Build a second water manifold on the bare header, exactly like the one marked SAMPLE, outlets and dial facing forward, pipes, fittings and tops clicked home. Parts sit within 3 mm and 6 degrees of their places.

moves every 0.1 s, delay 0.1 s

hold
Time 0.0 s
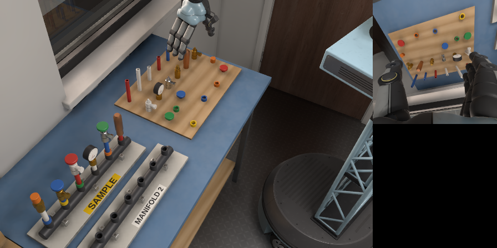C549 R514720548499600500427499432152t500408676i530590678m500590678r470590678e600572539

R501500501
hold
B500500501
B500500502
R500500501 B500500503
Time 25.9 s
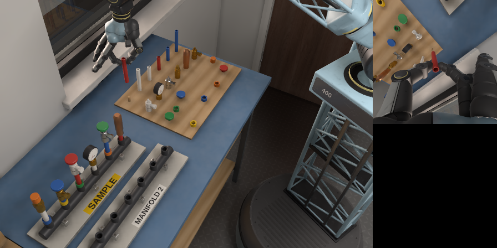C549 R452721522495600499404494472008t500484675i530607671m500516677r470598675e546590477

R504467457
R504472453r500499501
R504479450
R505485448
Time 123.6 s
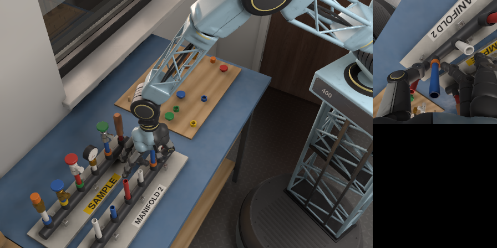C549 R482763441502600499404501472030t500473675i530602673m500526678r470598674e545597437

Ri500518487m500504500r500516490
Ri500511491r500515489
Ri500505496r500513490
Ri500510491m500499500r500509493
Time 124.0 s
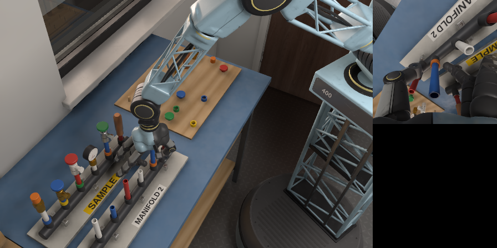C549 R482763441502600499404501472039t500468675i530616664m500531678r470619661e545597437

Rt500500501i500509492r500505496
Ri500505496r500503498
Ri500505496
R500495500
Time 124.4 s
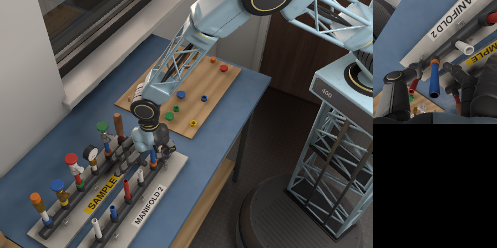C549 R482763441502600499404501472039t500468676i530623658m500530678r470625657e545597437

R500486500i500501499
R500476500i500501499
R501467500
R500459500
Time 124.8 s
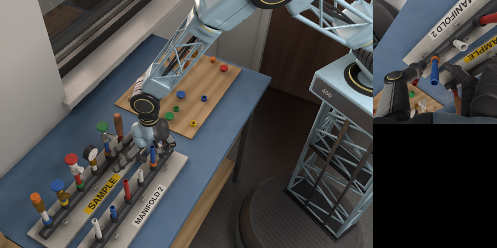C549 R482753441501600499404501472038t500468676i530623658m500530678r470625657e550590437

R500452501
R504453508500503500500
R511460520500508500500
R517473533500512499500
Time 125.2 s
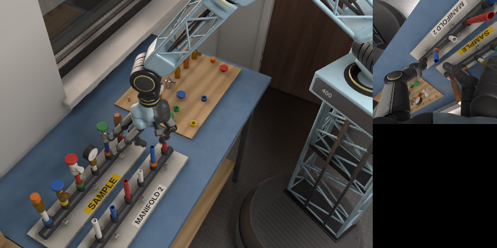C549 R484734445500600499403500477038t500468676i530623658m500530678r470625657e560577440

R521489542500515499500
R523503546500517500500
R523510546500517500500
R523513545501517500500
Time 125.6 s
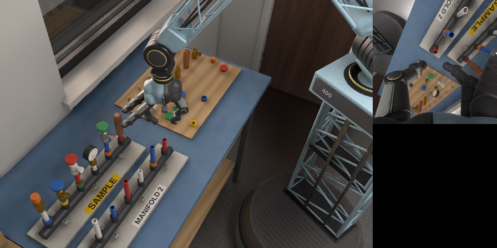C549 R493733465500600499400500501038t500468676i530623658m500530678r470625657e563573448

R523515544501517500500
R522517544500516500500
R522517544500516500500
R523517544501517500500
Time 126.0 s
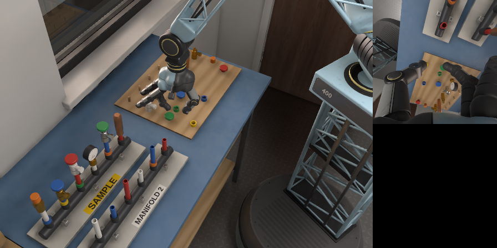C549 R503740484500600499404500526038t500468676i530623658m500530678r470625657e561573458

R523517543501517500500
R523517544501516500500e491508524
R523517545500516500500e492508526
R522518544500516501500e492509530
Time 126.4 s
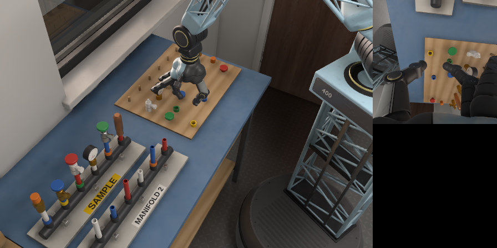C549 R512748504500600500413500550038t500468676i530623658m500530678r470625657e557577469

R522518544501517501500e493510532
R522519543501516500500e493511534
R522521541501515500500
R519523536501514500500
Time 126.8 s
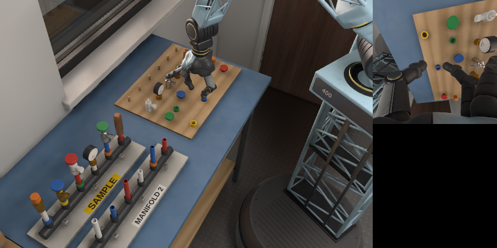C549 R522756523499600501428499569038t500468676i530623658m500530678r470625657e553582484

R516524531501512500500
R512524524500509500500
R509524517500506500500
R505522510501504501500
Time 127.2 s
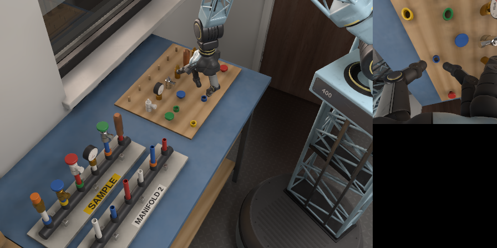C549 R527767534500600501439499579038t500468676i530623658m500530678r470625657e550590497

R503518505
R502511502
R500504501500500500500
hold
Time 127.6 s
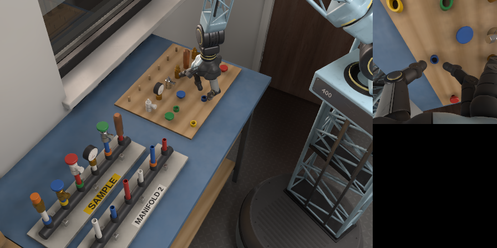C549 R528772536499600501440498580038t500468676i530623658m500530678r470625657e548594501

R500500499
hold
hold
R500506499
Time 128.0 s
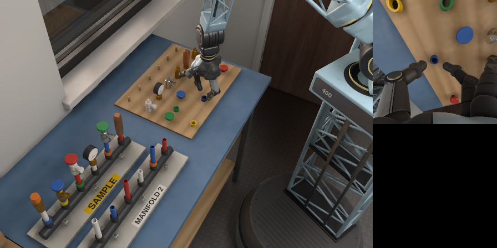C549 R528773536499600501440498580038t500468676i530623658m500530678r470625657e548594501

R500512498
R500514499
R499511500
R500506500
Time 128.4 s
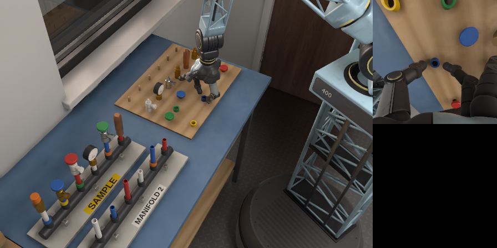C549 R528778535499600501440499580038t500468676i530623658m500530678r470625657e547598504

hold
hold
hold
R499501499t500504500m500496500
R499502499t500506500m500495500
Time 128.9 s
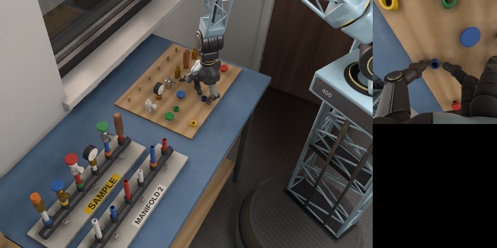C549 R528778535499600501440498580038t500468676i530623658m500530678r470625657e547598505

R499502500m500495500
Rt500506500m500495500
Rt500506500m500495500
Rt500506500m500495500
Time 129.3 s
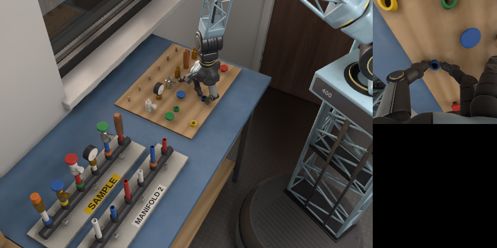C549 R528779535499600501440499580026t500474676i530623658m500524678r470625657e546599505

Rt500506500m500495500
Rt500502499m500498499
Rt500505498i500499500m500492497r500498502
Rt500508496i500495504m500486494r500494505
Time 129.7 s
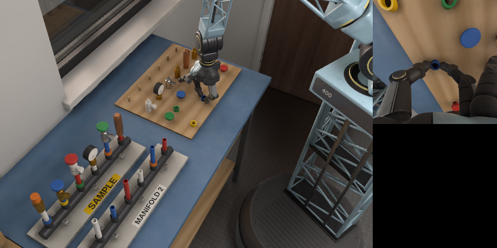C549 R528779535499600501440499580021t500477676i530623658m500522678r470625657e546599505

Rt500510496i500492507m500485494r500491507
R501499500i500493506m500485495r500492507
R501494500i500494504r500492506
R500490500i500495504r500492506
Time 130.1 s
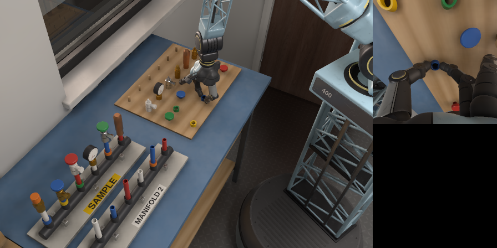C549 R528779535499600501440498580019t500478675i530613667m500521677r470616664e547598504

R500488499i500497502r500492505
R500490499r500492505
R500494500r500493504
Ri500499501r500492504
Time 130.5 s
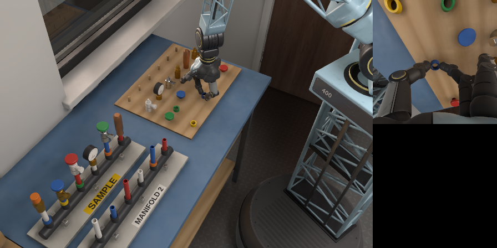C549 R528774535499600501440498580019t500478675i530608670m500521678r470607671e548595502

hold
Rr500494503
R500498500r500494503
R499490499
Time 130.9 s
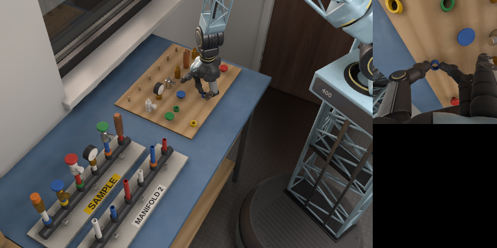C549 R528774535499600501440498580019t500478675i530606672m500521678r470599674e548595502

R498481496
R495473489500499500500
R491468482500498500500
R485467471500496500500
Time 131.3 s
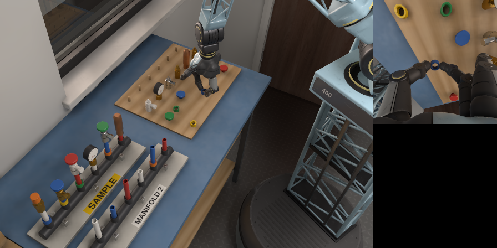C549 R526765532499600501439498580019t500478675i530606672m500521678r470595676e551586492

R481469463500495499500
R478474458500495499500
R476479455500494500500
R476483454500494500500e504493453
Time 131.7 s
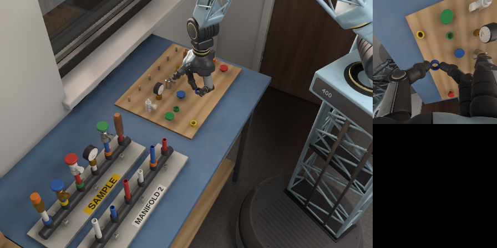C549 R518752515499600501434498575019t500478675i530606672m500520678r470595676e555579473

R476485454501494500500
R475487452501494500500
R475487453500494500500
R475487454500494500500
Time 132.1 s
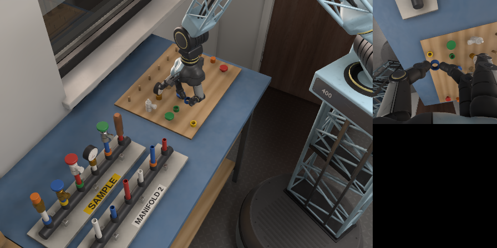C549 R507746494498600502427497569019t500478675i530606672m500520678r470595676e557577454

R476487453500494500500
R475487452500494500500
R475487453500494500500
R475487454500494500500
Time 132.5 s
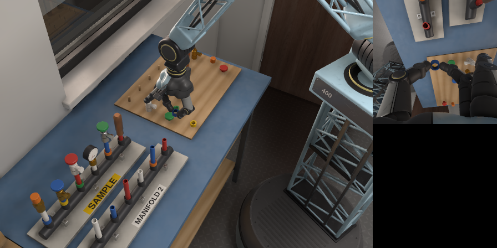C549 R497740474498600502421497562019t500478675i530606672m500520678r470595676e560578439

R475487453500494500500
R475488452500494500500
R476488453500494500500
R476487453500494500500
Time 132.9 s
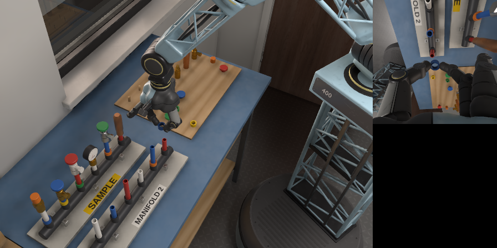C549 R486734453498600502416497554019t500478675i530606672m500520678r470595676e563580428

R475487453500494501500e503508477
R475487453499494501500e502509478
R475487453499494500500e501510481
R475487453500494500500
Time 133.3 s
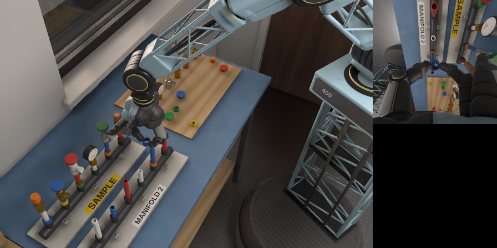C549 R476728432498600502412497547019t500478675i530606672m500520678r470595676e564584418

R475488453500494501500
R475489453500494501500
R475489453500494501500
R475491453500493500500
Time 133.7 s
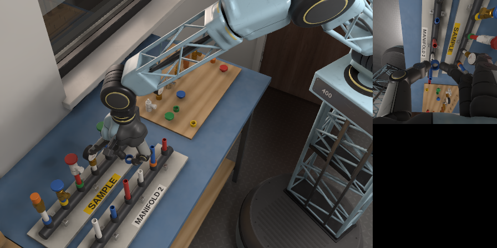C549 R465723411497600502408497538019t500478675i530606672m500520678r470595676e563590411

R475494452499493500500
R475499452499494501500
R476504454500494501500
R479512459500495501500
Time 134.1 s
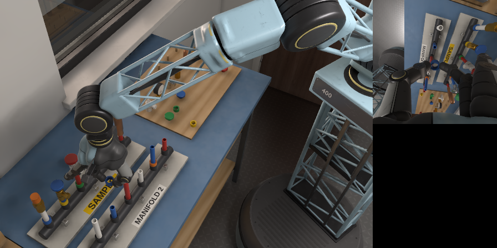C549 R454721390497600502404497529019t500478675i530606672m500520678r470595676e558602404

R482519466499496501500
R487523477499497501500
R492524487
R497522494
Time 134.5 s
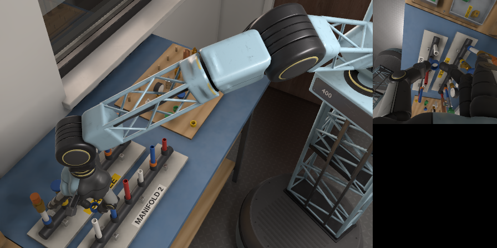C549 R448730377497600502403497524019t500478675i530606672m500520678r470595676e553615401

R498517497
R499510500e499506497
R500503501500499500500e501502497
hold
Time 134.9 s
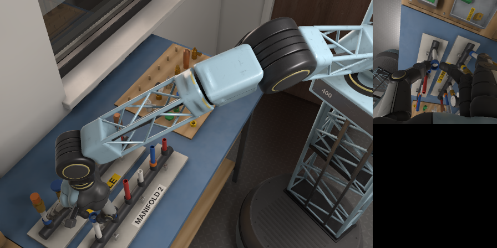C549 R447736376497600502403496524019t500478675i530606672m500520678r470595676e552618400

hold
R500504500499500500500
R499507500
R499508501
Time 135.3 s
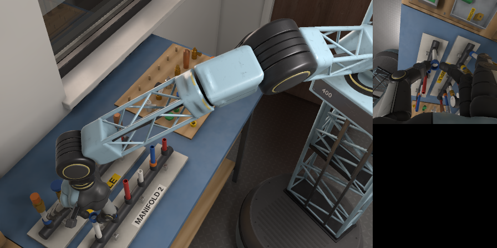C549 R447737376497600501403497523019t500478675i530606672m500520678r470595676e551619400

R500507500
R500506500
R500507500
R500513500
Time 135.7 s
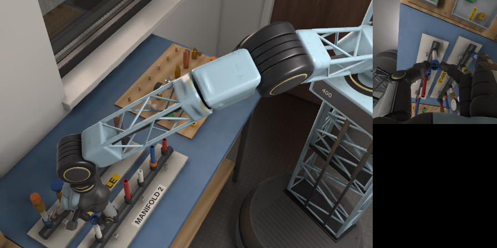C549 R447740376497600501403497523019t500478675i530606672m500520678r470595676e550620400

R500519500
R500527500
R500533500
R500533500
